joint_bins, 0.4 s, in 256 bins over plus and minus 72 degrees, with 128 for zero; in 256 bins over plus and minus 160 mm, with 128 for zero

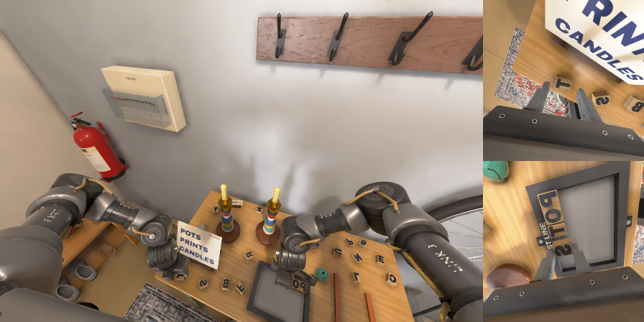R joints 73 7 -127 102 -55 -24 -77, 358 -97 61, -1 0 -100, -99 17 0, 33. L joints 64 46 -122 118 -48 -38 -19, 290 303 54, 0 0 -100, 15 -99 1, 52. Torso joints 933. Base. Camera 133 17 823, 75 15 -65, 19 -98 0

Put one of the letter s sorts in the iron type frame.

127 127 127 126 128 127 127 1 128 128 128 128 128 128 128 120 128 128 128 128
